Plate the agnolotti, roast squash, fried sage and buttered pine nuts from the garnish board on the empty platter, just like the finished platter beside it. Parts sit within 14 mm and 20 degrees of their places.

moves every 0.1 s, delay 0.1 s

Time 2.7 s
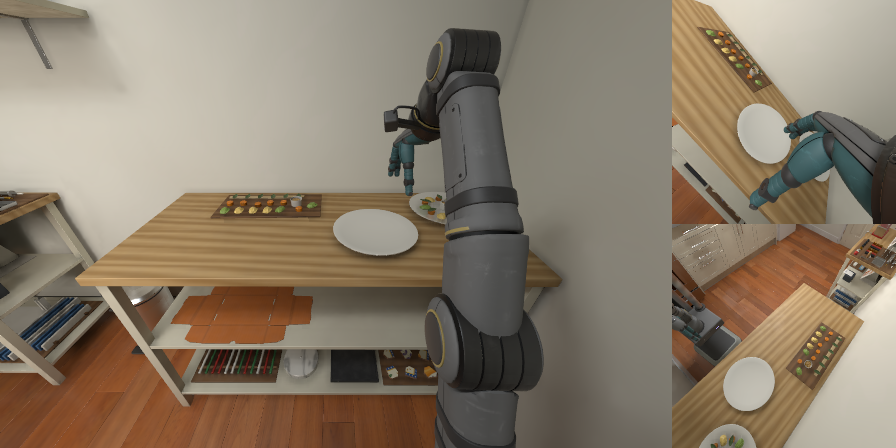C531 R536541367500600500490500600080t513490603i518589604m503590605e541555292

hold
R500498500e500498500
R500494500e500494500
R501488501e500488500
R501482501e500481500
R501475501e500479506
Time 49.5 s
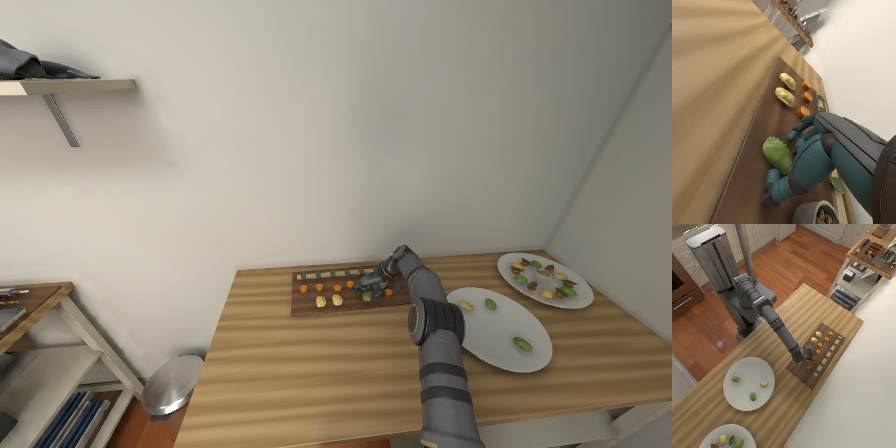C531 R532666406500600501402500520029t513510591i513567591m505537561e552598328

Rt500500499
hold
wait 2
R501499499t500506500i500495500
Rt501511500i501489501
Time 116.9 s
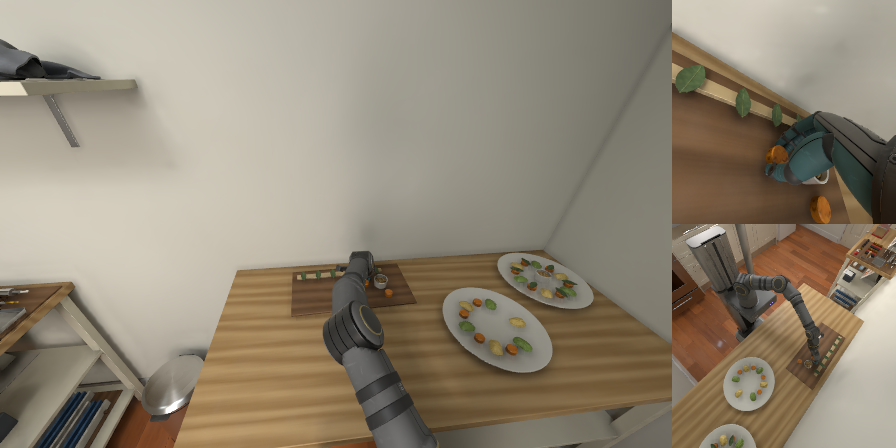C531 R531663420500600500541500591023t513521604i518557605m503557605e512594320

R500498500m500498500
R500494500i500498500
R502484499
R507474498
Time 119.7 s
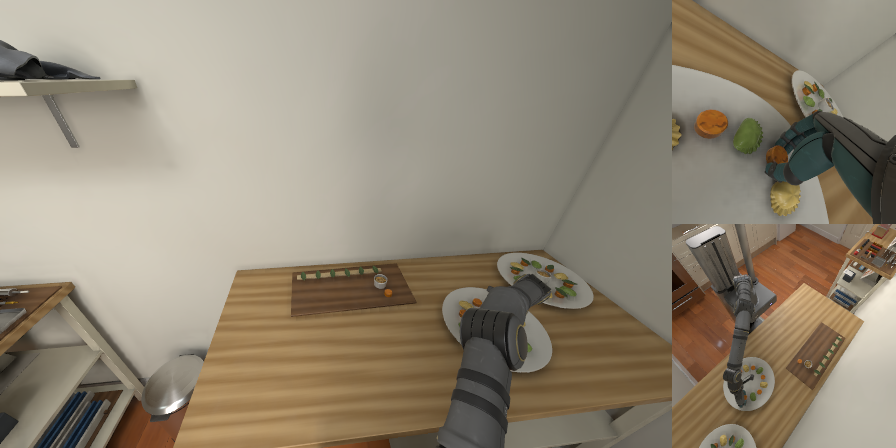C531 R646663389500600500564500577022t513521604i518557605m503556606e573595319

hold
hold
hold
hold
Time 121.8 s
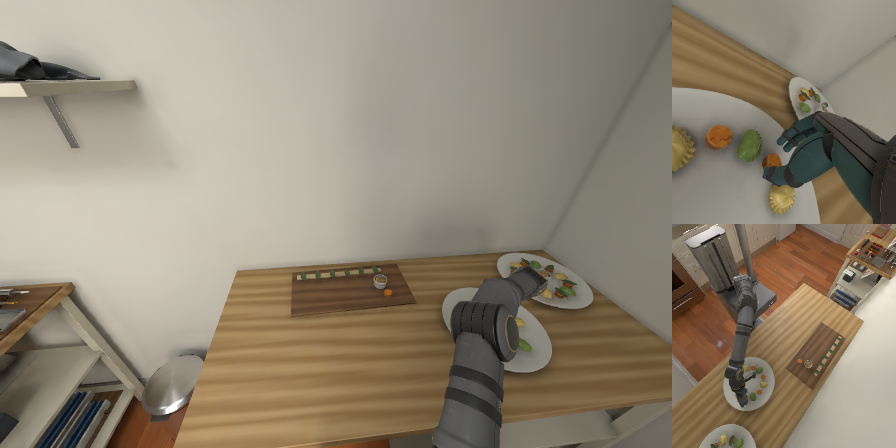C531 R640655390500600501566499575037t512515605i518564605m503564606e566589320

R424494516499513501500
R422497516500514501500
R422499516500514500500
R421499516500514500500e433512502
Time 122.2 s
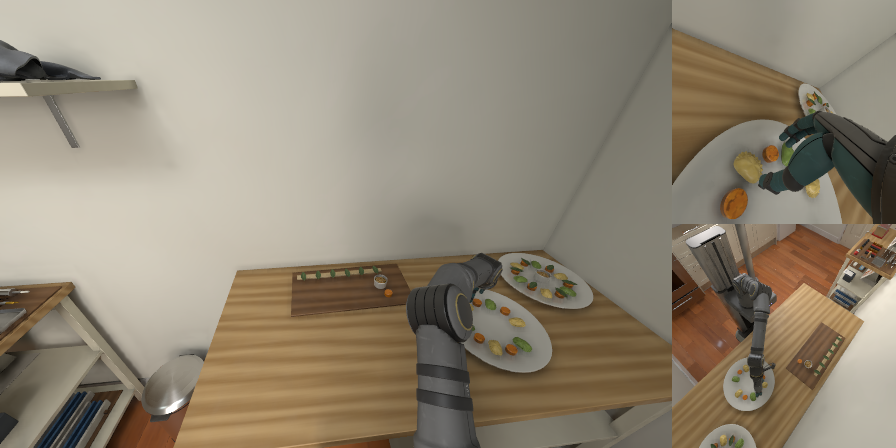C531 R616651395500600500576500565052t512507605i518571605m503571606e545582322

R421500516499514500500
R421500516499514500500
R421500516500514500500
R422500516500514500500
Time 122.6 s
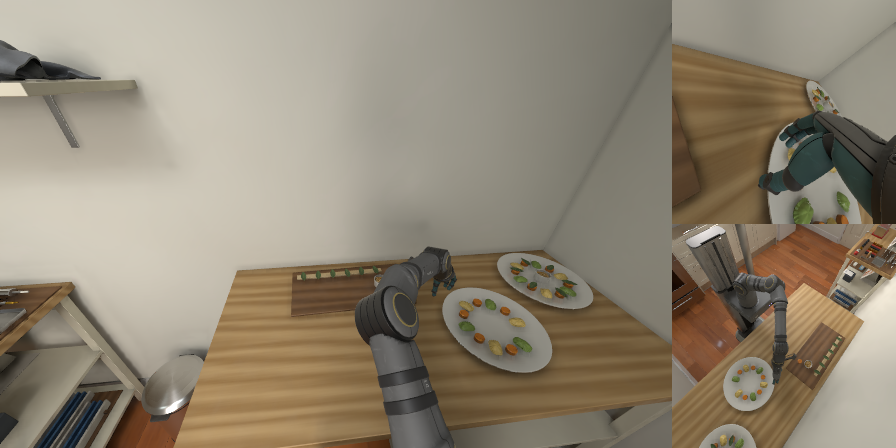C531 R589651400500600500585500552052t512507605i518571605m503571606e524587322

R425502516500513500500
R430505515500511500500
R442508512500507500500
R456511509500504500500
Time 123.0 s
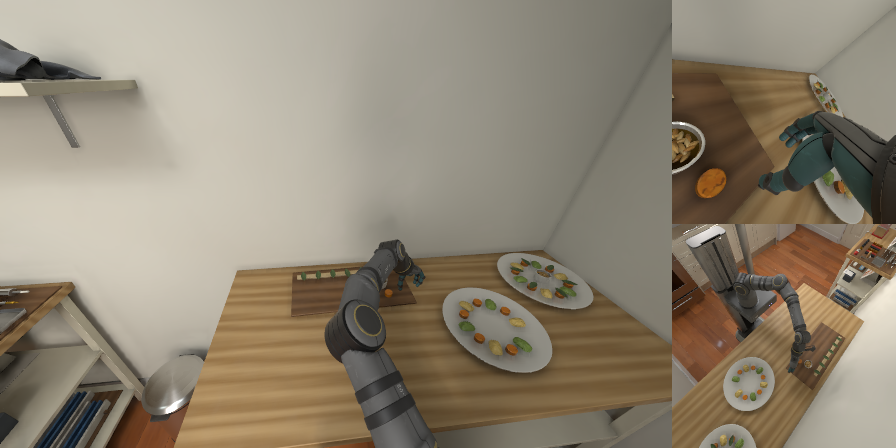C531 R564652406500600500592500539052t512507605i518571605m503571606e512595320

R473510505
R486509503
R494505501500500501500
hold
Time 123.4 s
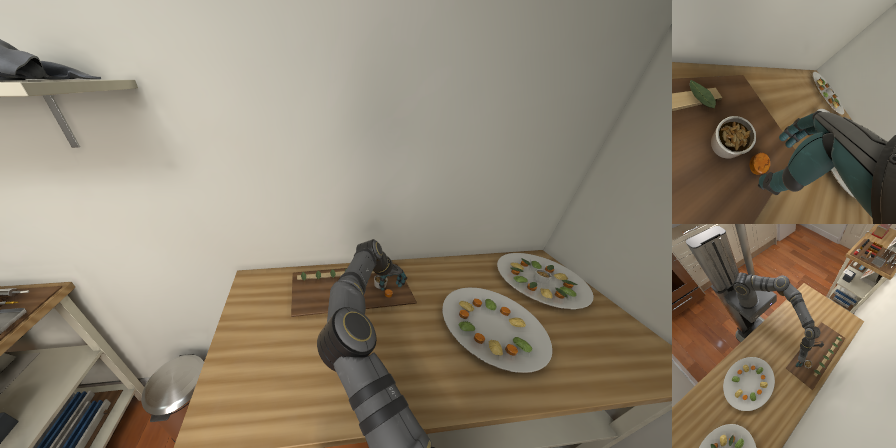C531 R552655408500600500594500535052t512507605i518571605m503571606e509599320

hold
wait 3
R501500500
R502500500
hold
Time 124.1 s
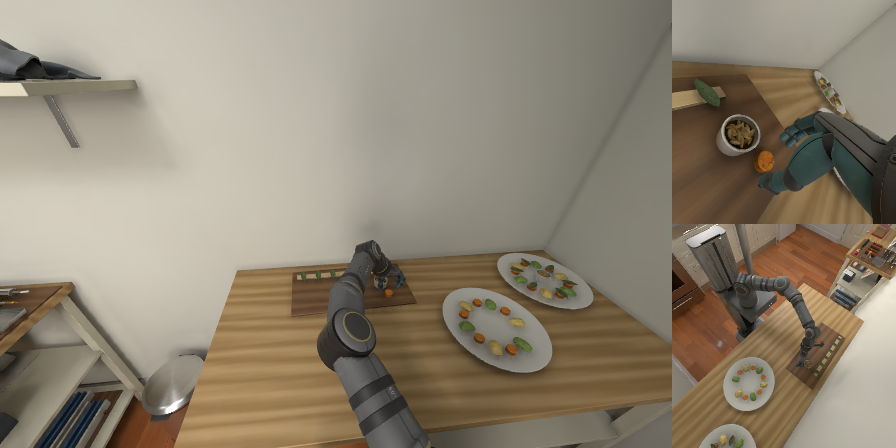C531 R551656408500600500593500535052t512507605i518571605m503571606e509599320

hold
hold
R501507500t500503500i500498500m500497500
R501514500t500509500i500492500m500491500e498511502
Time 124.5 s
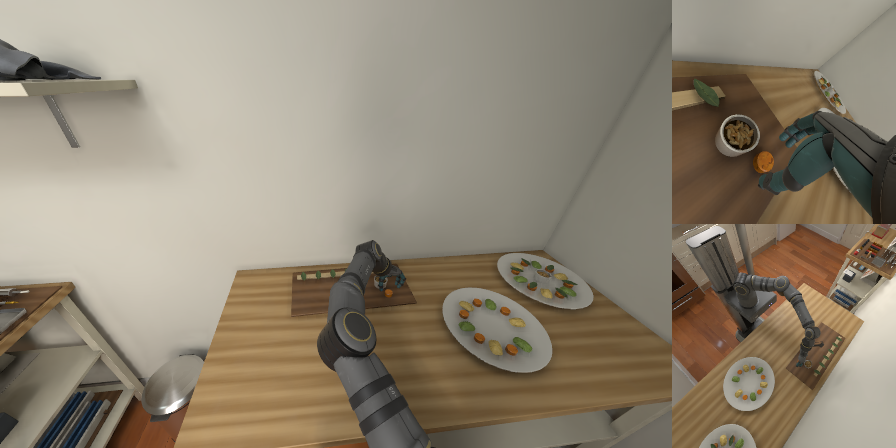C531 R551656408500600500593500536052t512507605i518571605m503571606e509599320

R501519501t500512500i500488500m500488500e498513501
R500518501500500499500t500511500i500488500m500487500
R500513501t500510500i500494500m500494500
R500509500t500504500i500494500m500495500
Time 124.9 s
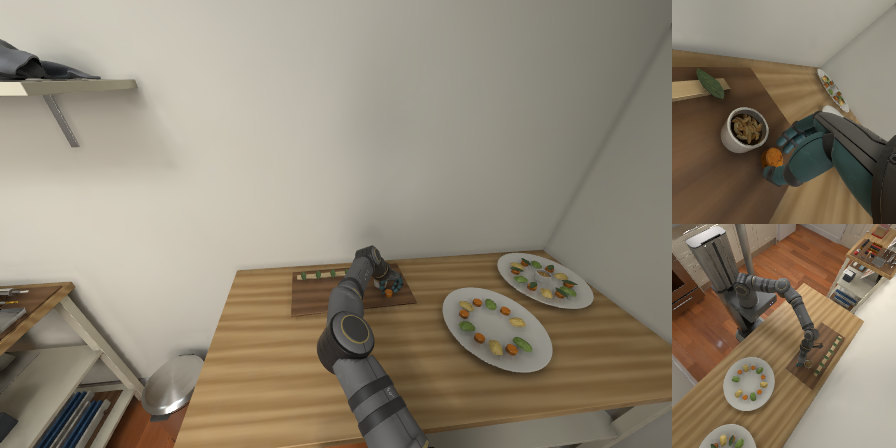C531 R551662408500600500594500535028t513518605i518560606m503559606e509603321

Rt500504500
Rt500501499i500498499m500498499
Rt500503499
hold
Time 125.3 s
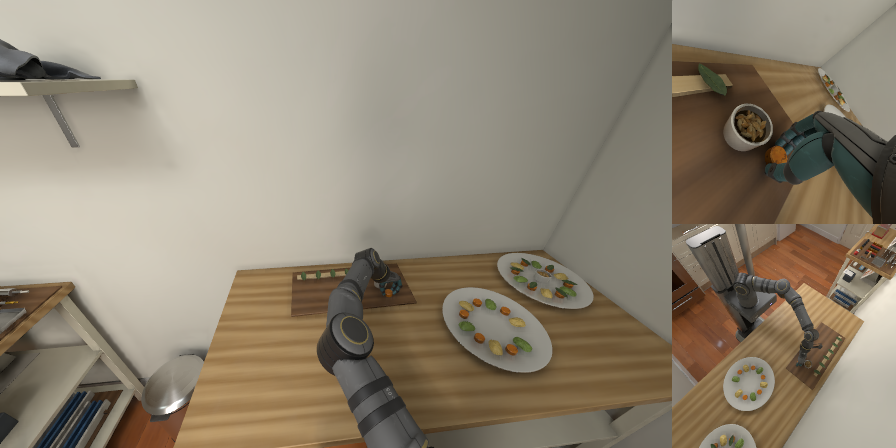C531 R551663408501600500594499535023t512521605i518557605m503557606e509604321

hold
R501500500
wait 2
R501498500
R501494500
R502484499
R506474497
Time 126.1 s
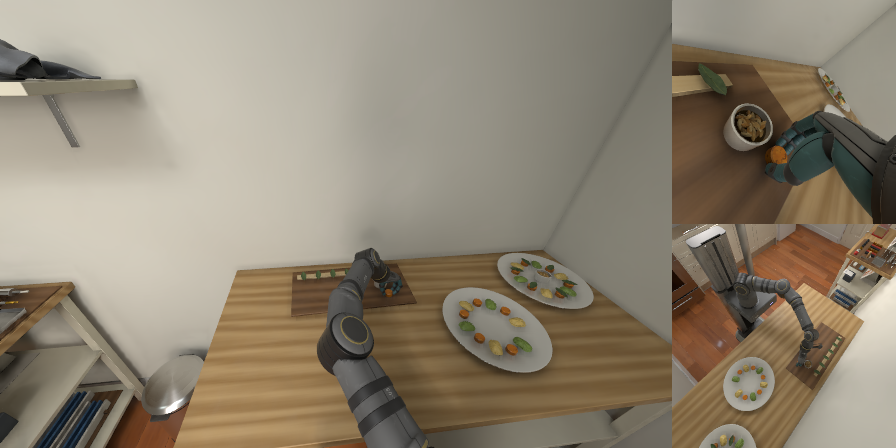C531 R551663408501600500594499535023t513521604i518557605m503557605e509604321

R524468490500503500500
R545470482500505500500
R564479474500509500500
R574489469500512500500
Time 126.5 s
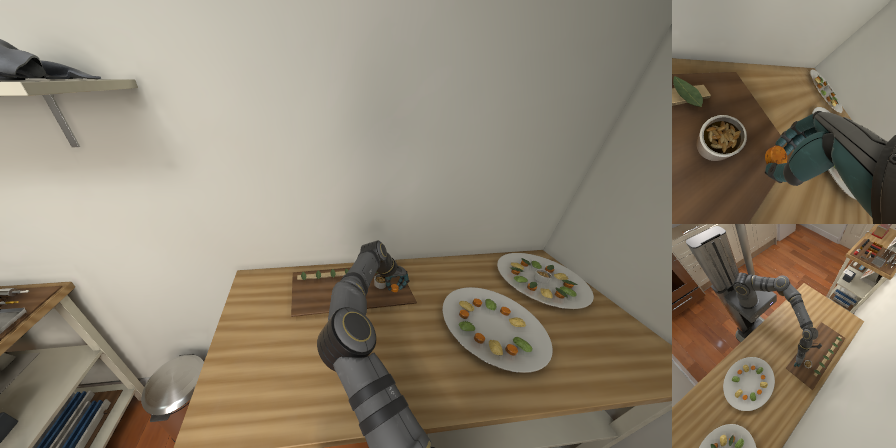C531 R558654406501600500594499533023t513521604i518557605m503557605e510598320

R578496467500514500500
R579498466500514500500e524495509
R579499466500514500500e529497511
R579499466500514500500e533500512
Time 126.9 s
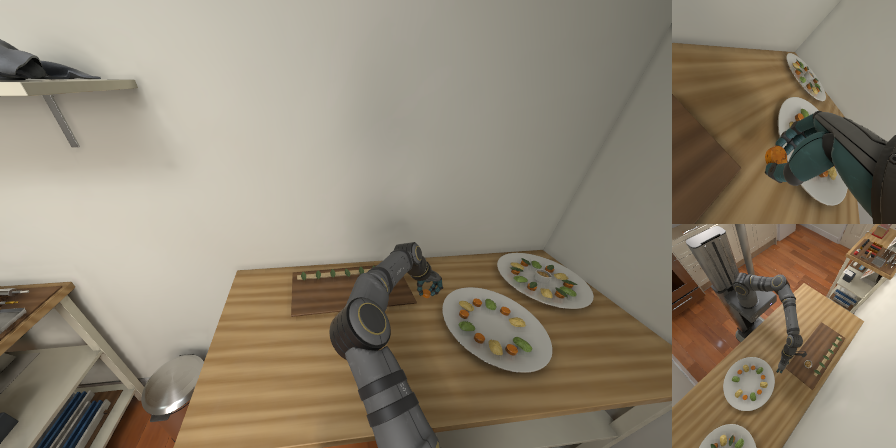C531 R583651395500600500598500519023t513521604i518557605m503557605e516593322

R579499467500514500500
R579500467500514500500
R579500467500514500500
R578501467500514499500
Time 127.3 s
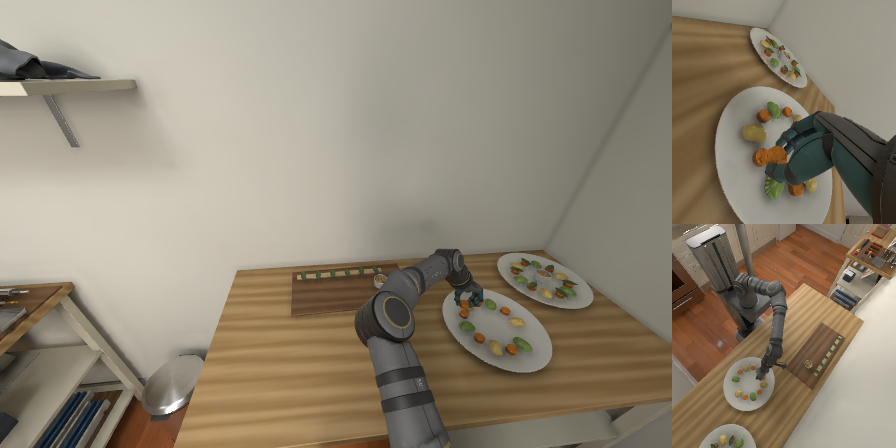C531 R610651384500600500600500503023t513521604i518557605m503557605e528593326

R578503467500513499500
R575508468500512499500
R563518473500508500500
R547527479500505500500
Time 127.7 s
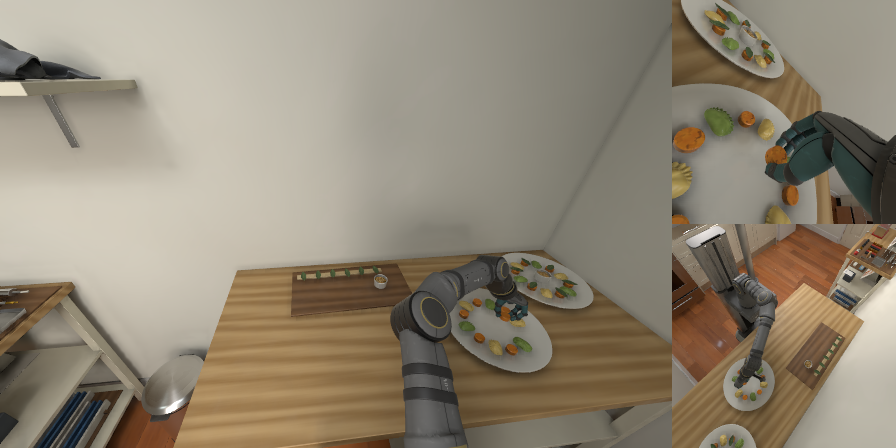C531 R636652373500600500599500487023t513521604i518557605m503557605e546596328

R527528488
R512524495
R503516499e502511502
R500511500
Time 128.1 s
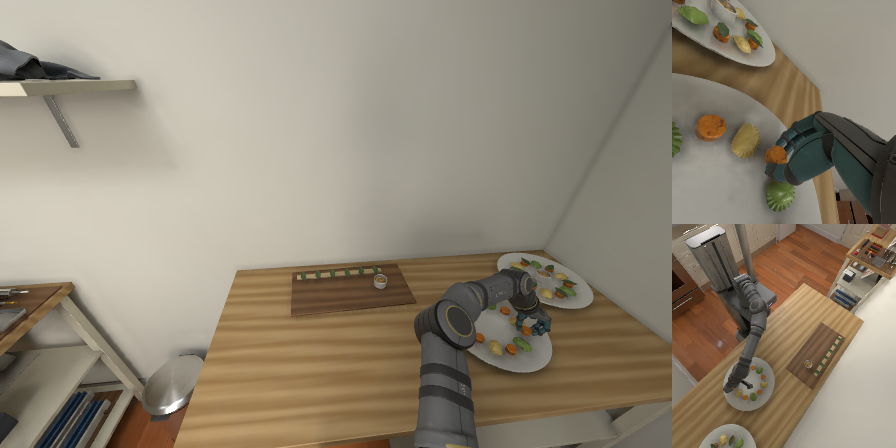C531 R648660368500600500599500483023t513521604i518557605m503557605e557601328

hold
hold
hold
R500500500
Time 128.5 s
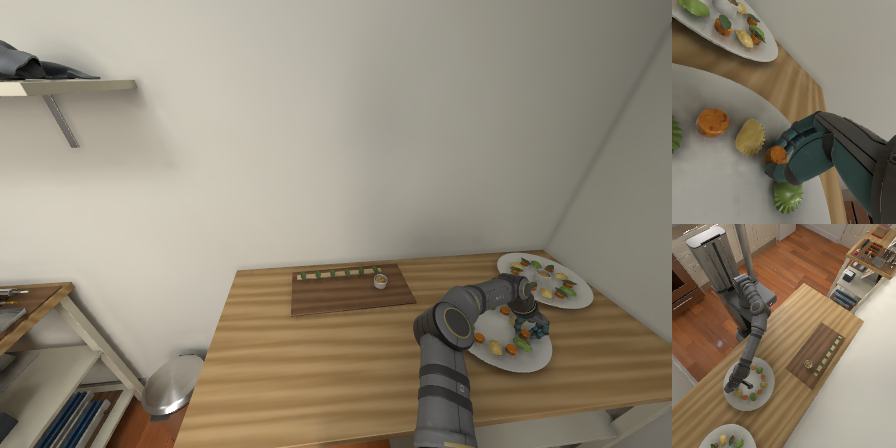C531 R648663368500600500599500483023t513521604i518557605m503557605e556604328

hold
R499501500
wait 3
R500499500t500502500
Rt500501500
Rt500499500i500501500m500501500
R500498500t500499500i500502500m500502500
R500492500t500498500i500503500m500503500
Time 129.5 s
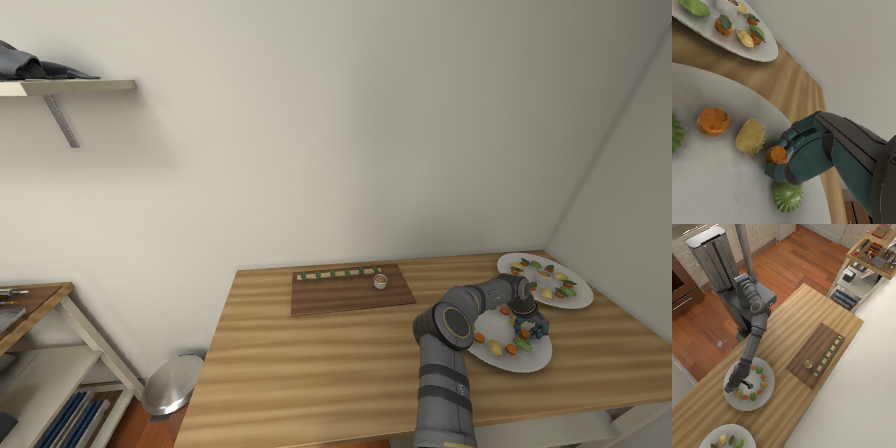C531 R648663368500600500599500483024t512521604i518558605m503557605e556603328

R500485500t500497500i500503500m500503500
R500477500t500494500i500505500m500506500
R500472500
R500473500
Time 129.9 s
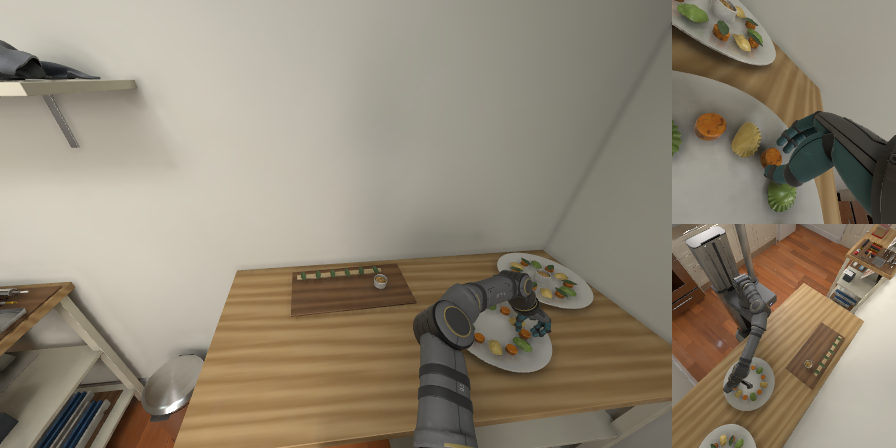C531 R648659368500600500599500483031t512518604i518561605m503561605e556602328

R500478500
R500486500
hold
hold
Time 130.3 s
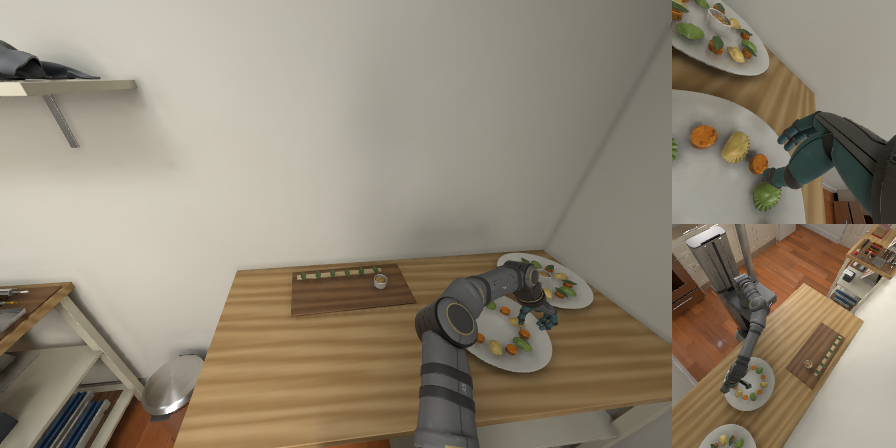C531 R648652368500600500599500483037t512514604i518564605m503564605e556598327

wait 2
Rt501499500i500502501
Rt501494501i499508502m500493497
Rt500485501i497516501m501479483
Rt500479499i496520498m502473466
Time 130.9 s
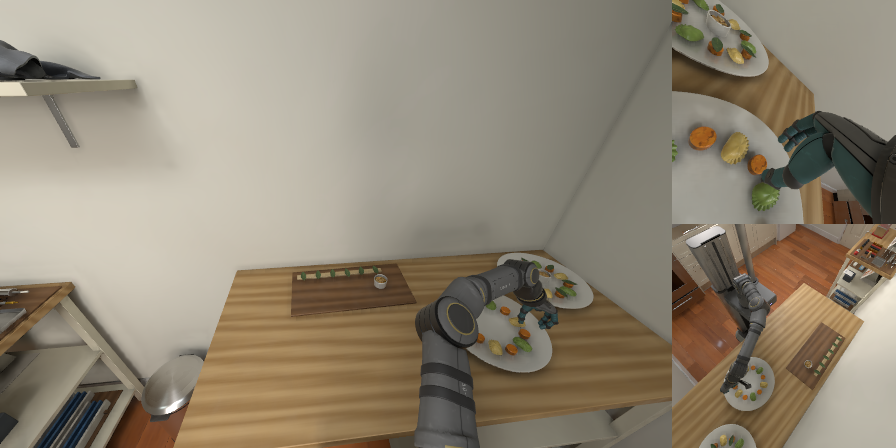C531 R648651368500600500599500483041t513511605i517569606m503561604e556598327

Rt500481498i496517497m502482466
Rm501492477
Rm500499489
Rm500499494
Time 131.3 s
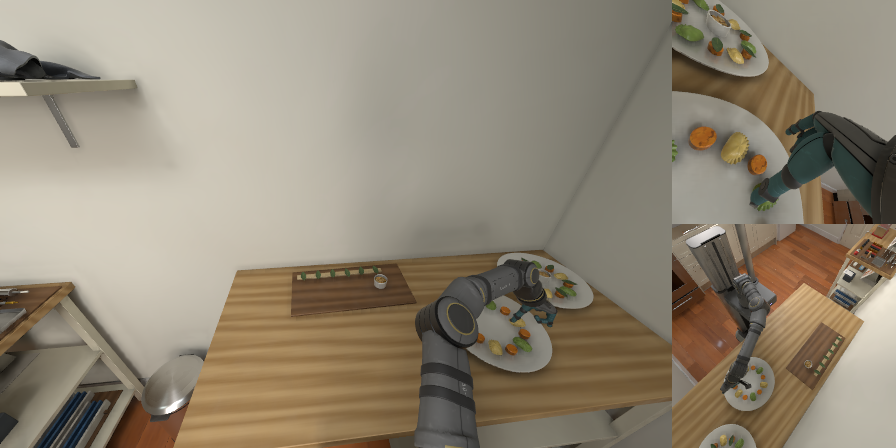C531 R648651368500600500599500483060t513490604i513589604m505537567e556598327

hold
R494499503t500508501i500495502
R484500508t500511497i500490499
R468500516501499500500t500512494i500489497
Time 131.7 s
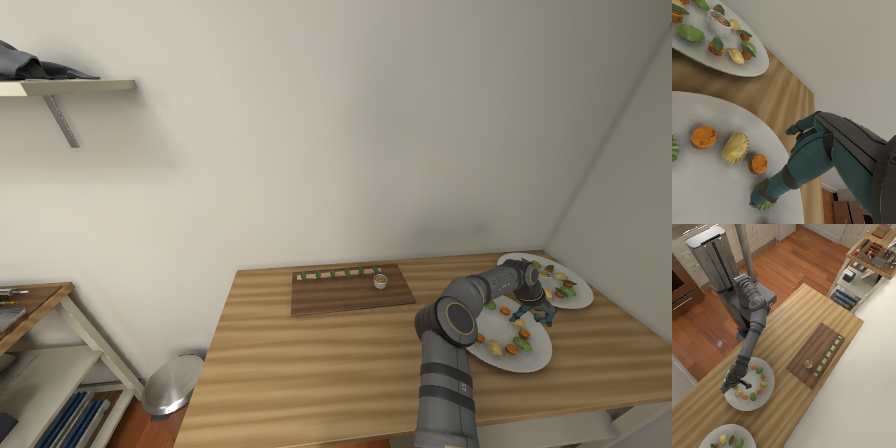C531 R647651368500600500599500483056t513493604i513587605m505537563e556598327

R452501524503497499500t500512488i500489490
R439501530505494499500t500511489i500489488e450493503
R432502533507491499500t500512492i500490490e444492499
R428502535508489499500t501510496i501490495
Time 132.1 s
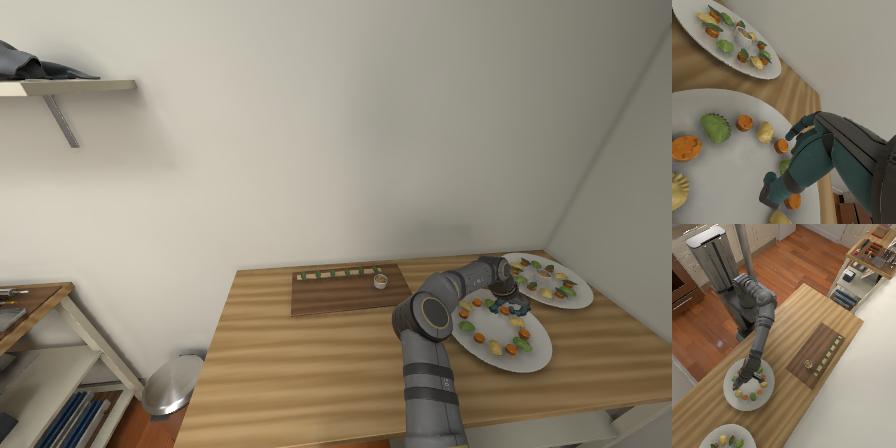C531 R631652376501600504599499487031t513509593i513570595m505537563e545596328

R427501535509488499500t500502500i500502500
R427501535509487500500t500502499i500498499m500500498
R427502535510487500500t500503500i500496500m500500499
R427502535510487500500t500500499i500495499
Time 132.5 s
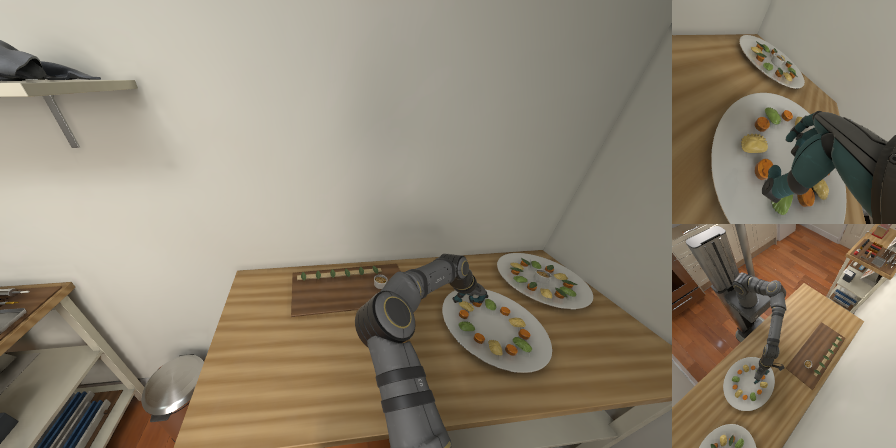C531 R607652389501599514600499501024t513515591i513566592m505537562e527593325

R427503535510487501500m500500498
R427502536509487501500t500501500i500498500m500500501e468503486
R428502536510487502500t500500499m500500501e471505487
R428502536510487502500t500501500
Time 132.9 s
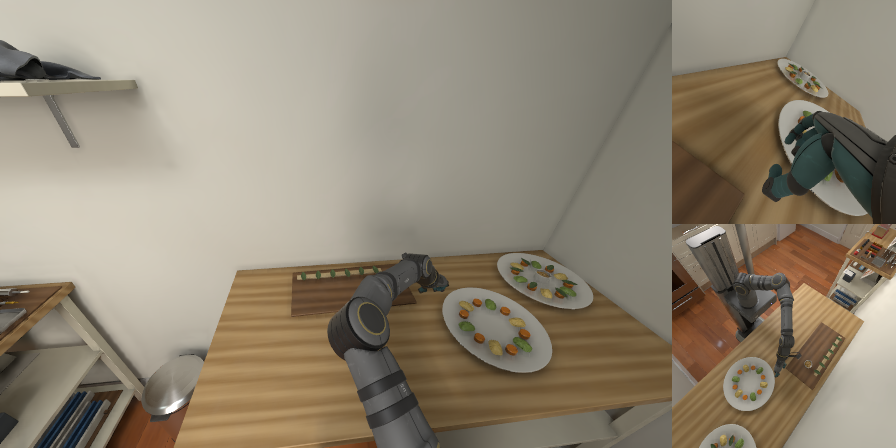C531 R582653401497597525599498516020t513516591i514561592m505536561e514592320

R428502536510487502500i500499500
R428502536509487502500t500502500i500498499m500500499
R428502536509487503500t501500500i500499500m501500500
R428503535509487503500t501501500i500501500m500500501
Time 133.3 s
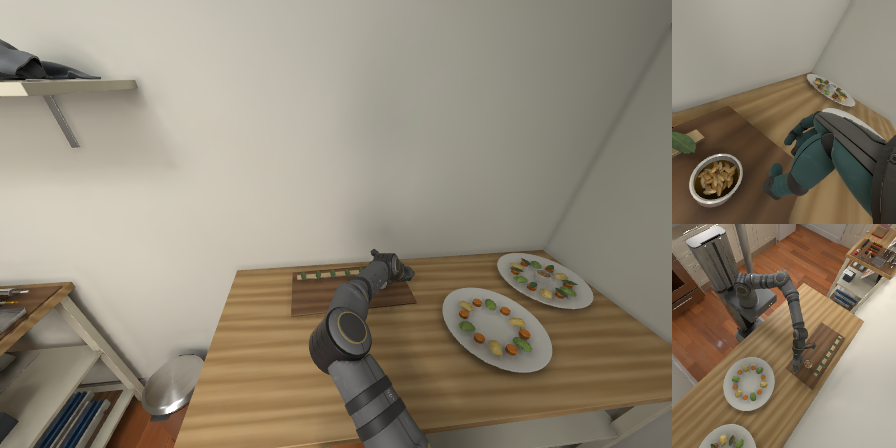C531 R557653413491593535595498531018t513517590i514560591m505537562e506594317

R428503535510488504500m500500501
R430504535509489504500t500501500i500501500
R433507534507490503500
R441512530505493502500
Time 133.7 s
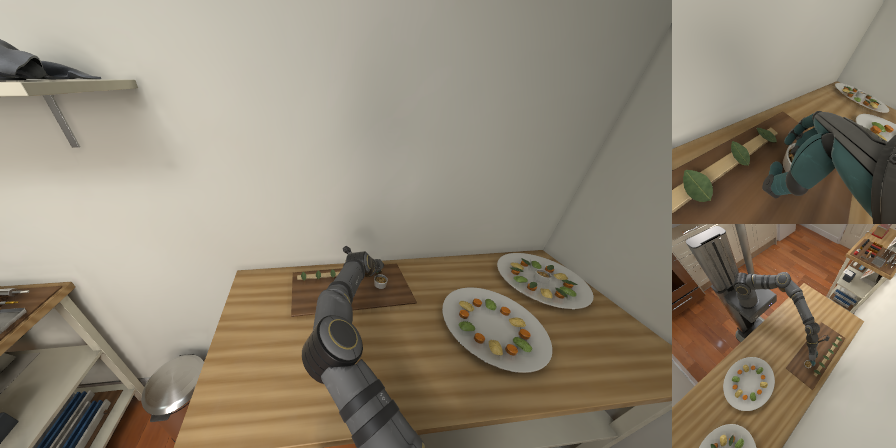C531 R532655425482589543590498543018t514518590i514561591m505536563e503599316

R453516524503496502500
R468516516
R482514509501499501500
R491509504
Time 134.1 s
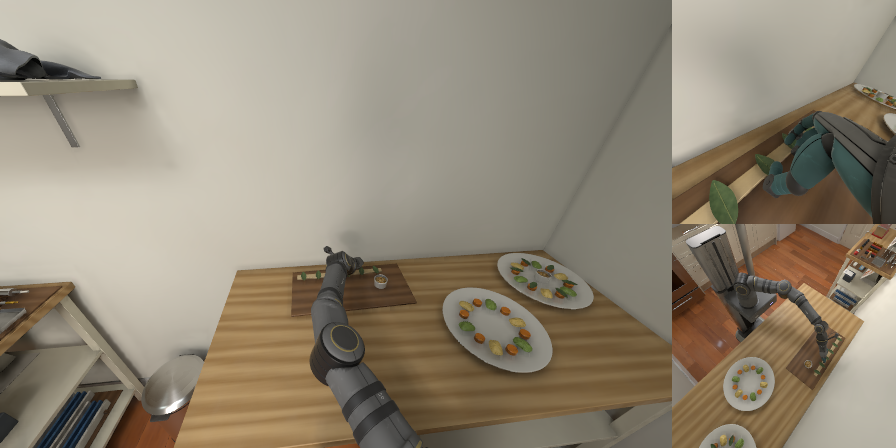C531 R517660433478587545588498547018t514518590i514561591m505536563e505609319

hold
R500501501
hold
R501500500
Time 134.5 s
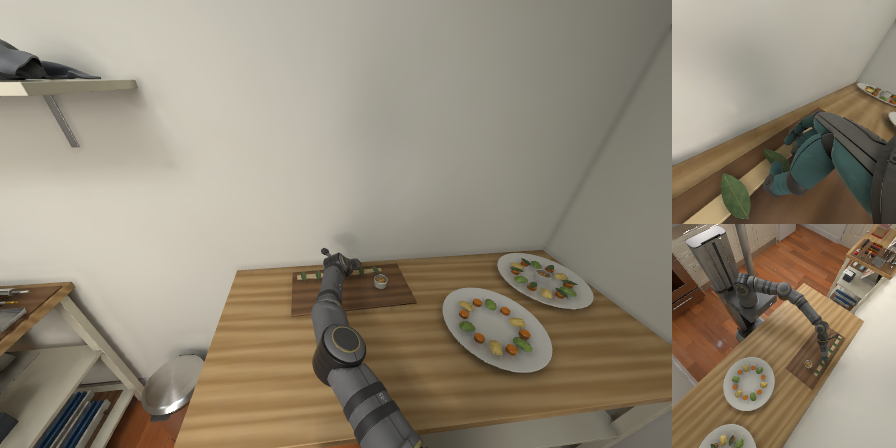C531 R515661434478587545588497548018t514518590i514561591m505536563e506612320

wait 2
R501503499
R502507499500499500500
R502510499
R502511499
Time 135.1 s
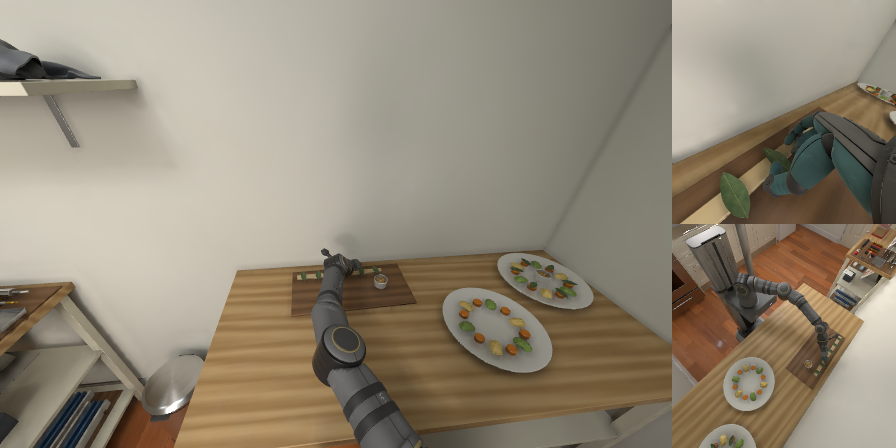C531 R515662434478587545588497548018t514518590i514561591m505536563e506612320

R502509499
R502507500
R501503500
hold
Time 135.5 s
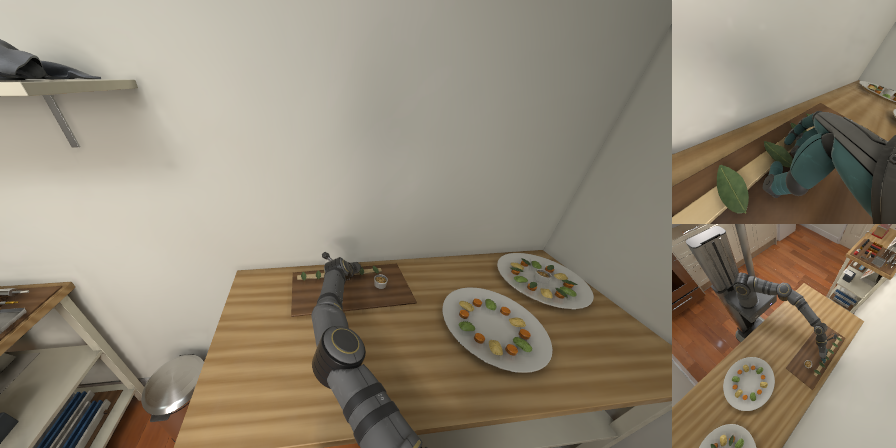C531 R516666433478587545587497548018t514518590i514561591m505536563e506613320

hold
Rt500505500i500495500
R500500501
hold
Ri500496501
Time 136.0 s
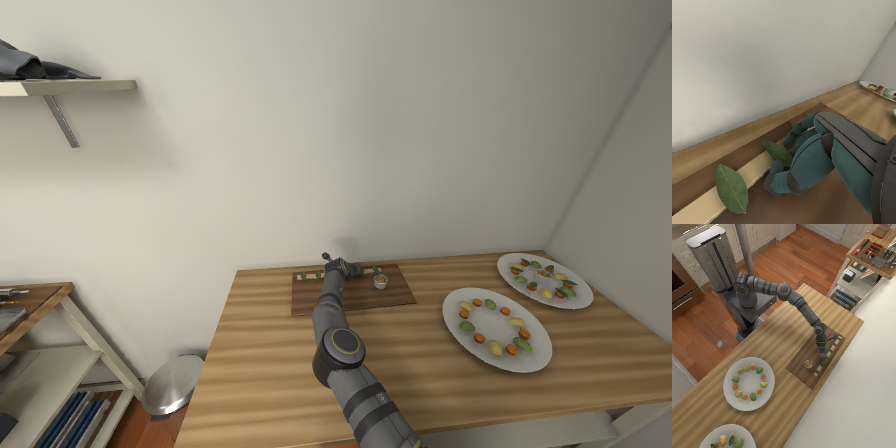C531 R516666434478587545587497548013t514521590i514557591m505536563e506614320

Ri500496501
Rt500501500i500496500
Rt501503500i501495500
Rt500500499i500499499m500500499
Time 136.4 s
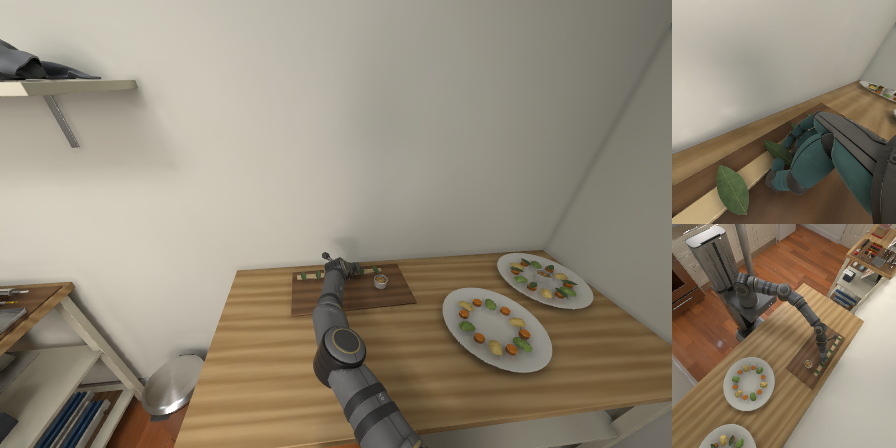C531 R516666434478587545587497548009t514523590i515554592m505536563e506614321

Rm500500498
Rt500500499m500500497
Rt500502500i500498500
R501499500m500500498
R501496500
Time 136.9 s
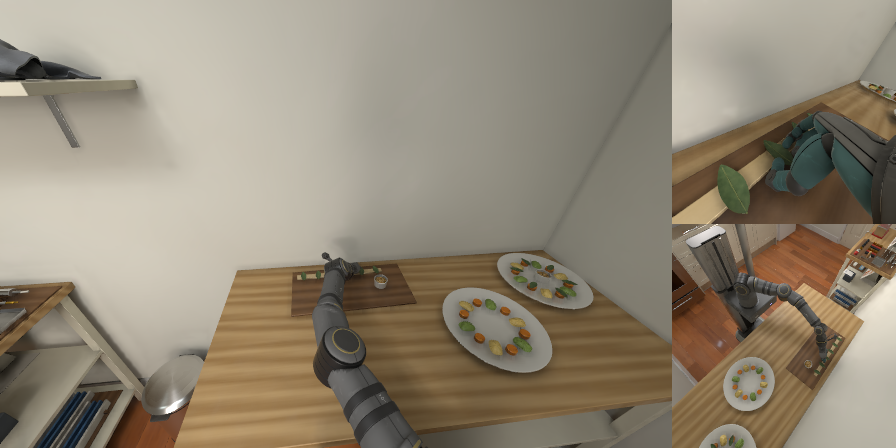C531 R516666434478587545587497548009t514523590i515553591m505537560e506614321

R501492500m500500499
R503483498t500502499i500498499
R508474495499498500500i500498499
R524471485499493500500e490461487
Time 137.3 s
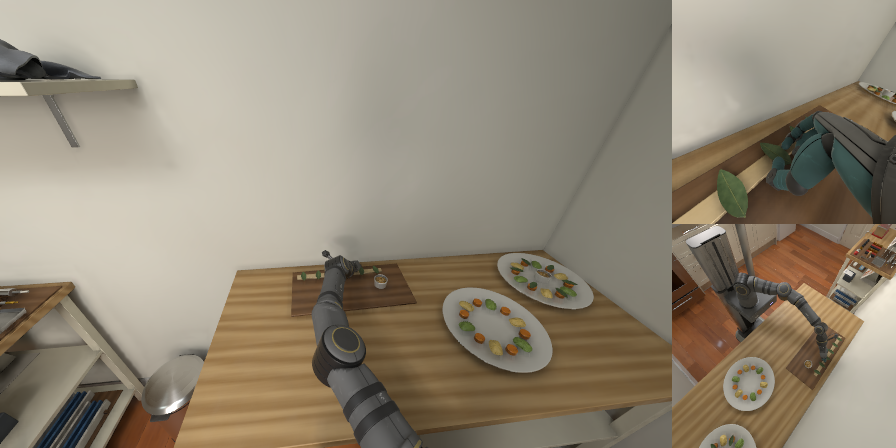C531 R516663433478587545587497549006t514525590i515551591m505536559e506612320

R541475474499487500500e497441484
R550486466499481500500t500501501i500499501m500500504
R538495472499484499500t500504501i500496501
hold
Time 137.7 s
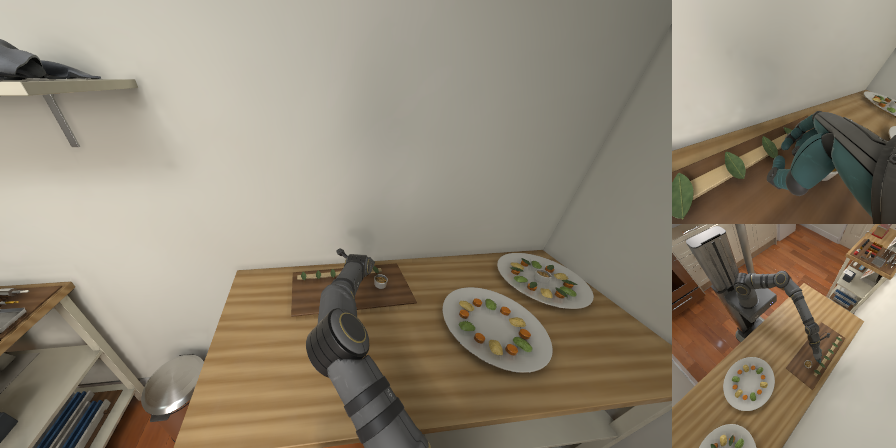C531 R529655426471587540579498561005t514526590i515550591m505536560e505595316

Rt500504500i500495500
Rt501504500i501495500
Rt500503500
Rt500503500i500497499
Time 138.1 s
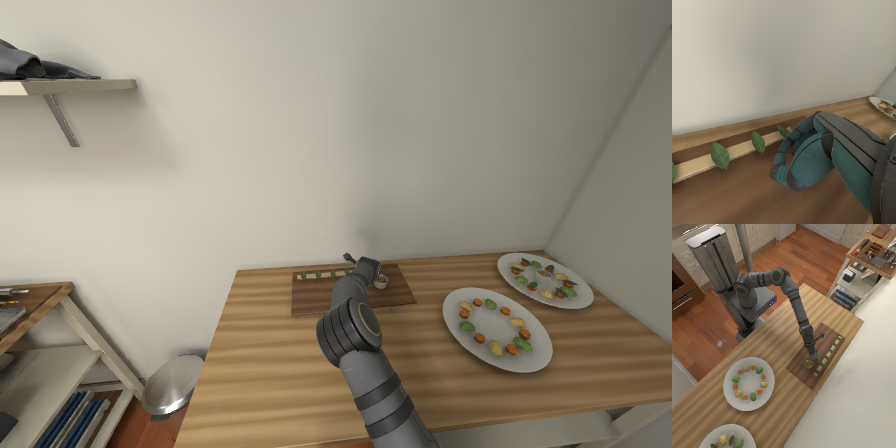C531 R531655423470587538576498566000t515531591i516545592m505536562e510587315

Rt500504500i500498499
Rt500504500
Rt500504500
Rt500501499i500497499m500500499
Rm500500498
R498498504t501501498i501497498
R494495511m500500498
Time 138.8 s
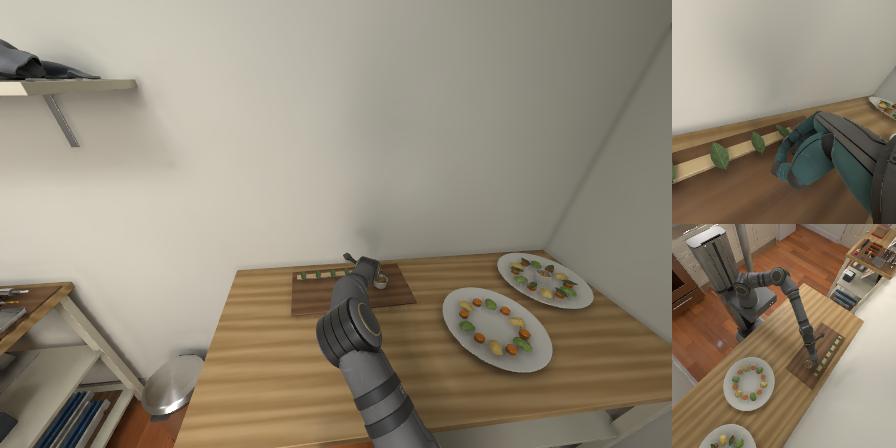C531 R531655423470588538576498565000t514533591i516543592m505536562e510587315

R492494515500496498500m500500498
R492496515499491495500t500502499i500498499
R493497514498483490500
R492498514497476485500m500500499
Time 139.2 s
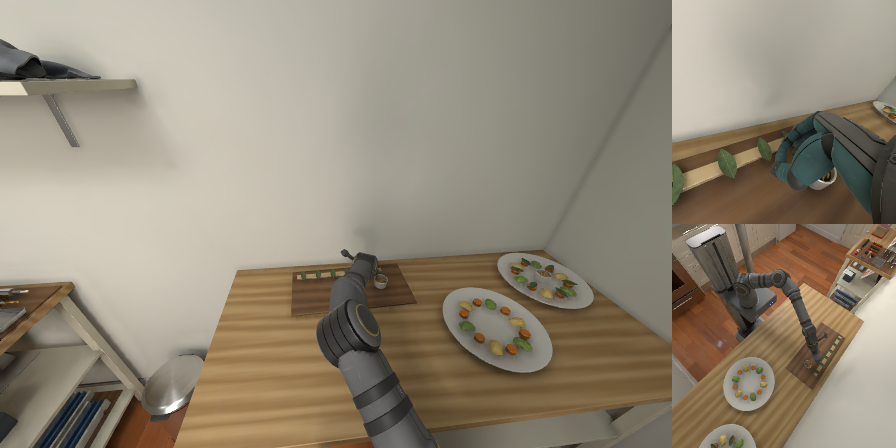C531 R529654427470588536573496568000t515533590i516542591m505536559e510590317

R492498515498470482500
R491498515499468480500
R491499515501467479500
R491499515504467478500
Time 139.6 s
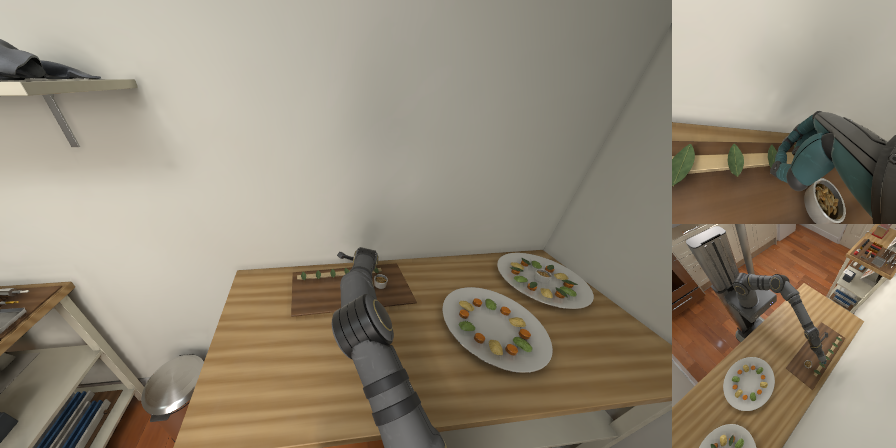C531 R526654431478594526547487587000t515533590i516542591m505536558e517590321

R491500514506468480500
R492501513507471482500i500499499
R493501512507477486500t500501499
R493503512505483490500
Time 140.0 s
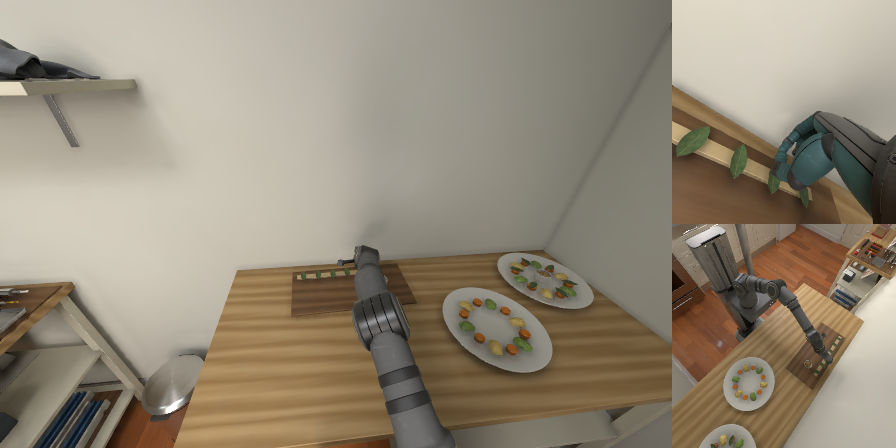C531 R523654436492596525508475597000t515533590i516542591m505536558e526591324

R494504511503490495500
R495506508502495498500
R497505505
hold
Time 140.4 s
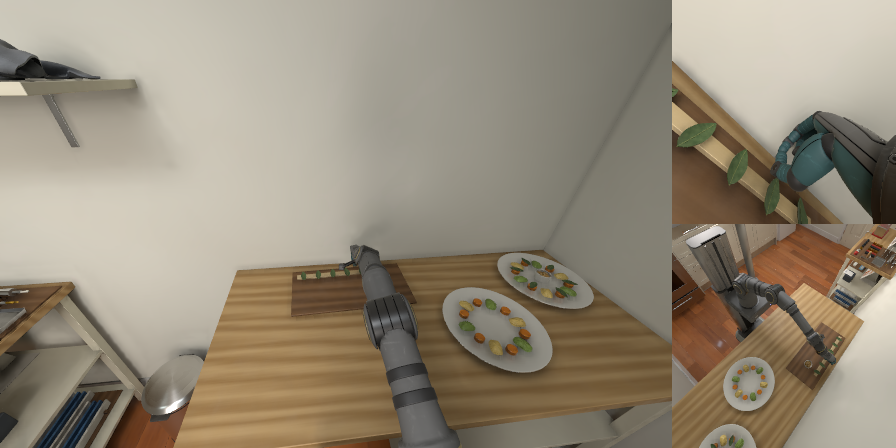C531 R521655440497596529490471595000t514533590i516543591m505536558e530595327

hold
hold
Rt500502499i500498499
hold
hold
R501499500t500502500
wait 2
R501499499
hold
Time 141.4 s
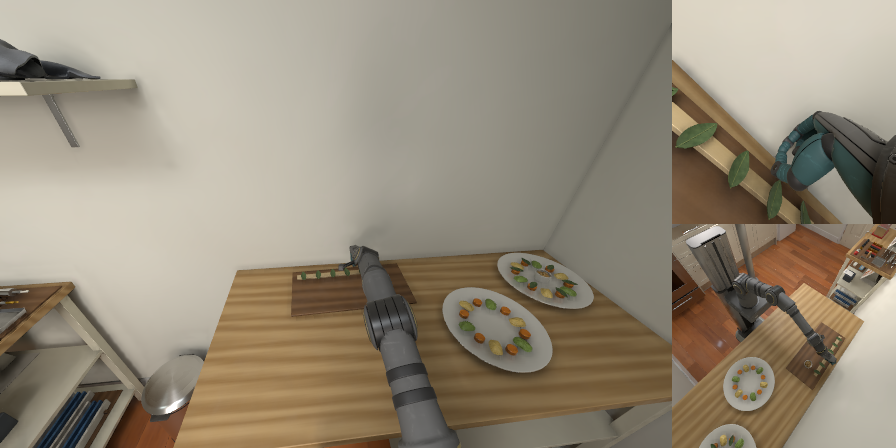C531 R521656441497595530490470595000t514533590i516542591m505536558e530596327

hold
hold
Rt504501500i500503502m500500501
Rt520511500i498520510m499500514
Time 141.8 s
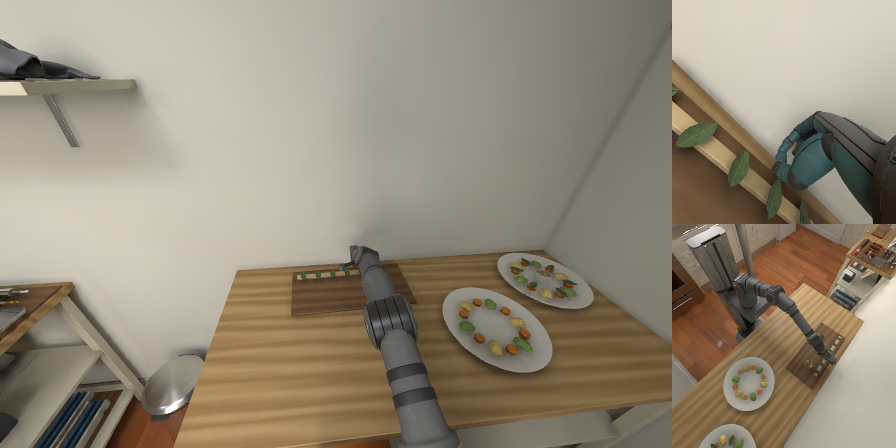C531 R521656440497595530490470595000t514533590i516542591m505536558e530596327

Rt533524494i500552507m498523542
Rt534535484i502565495m496568541
Rt520540475i507554485m499587517
Rt503536474i507529484m500569492
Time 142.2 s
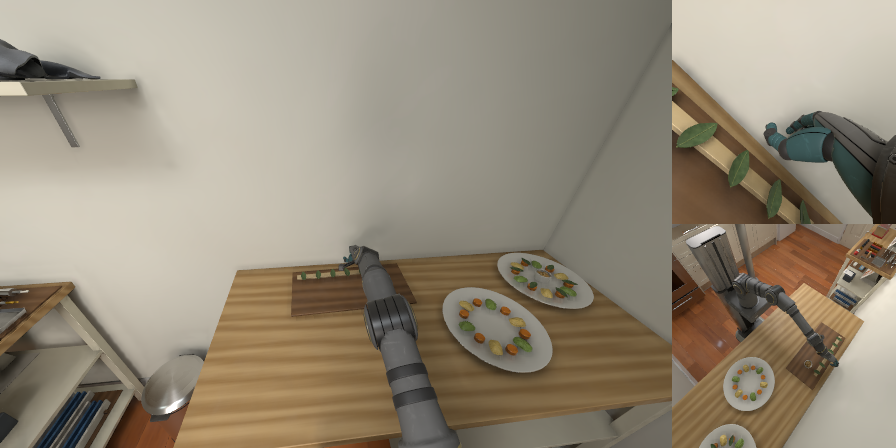C531 R521656440497595530490470595015t550558584i516598598m503573606e530596327

Rt496522482i504517488
Rt495509493i501507495m501518489
Rt497493505i497491506m500499499
Rt493480511i495462513m500459497
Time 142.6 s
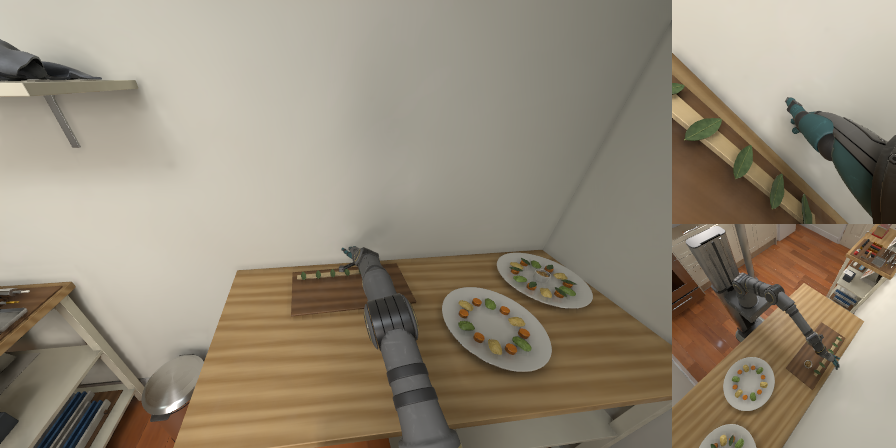C531 R521657440497596529491471595006t551585562i518606595m503603605e530595327

Rt484469511i496440510m502436470
Rt474462502i499445504m502444460
R501499500t475468495i501465497m502472465
Rt483481495i501487497
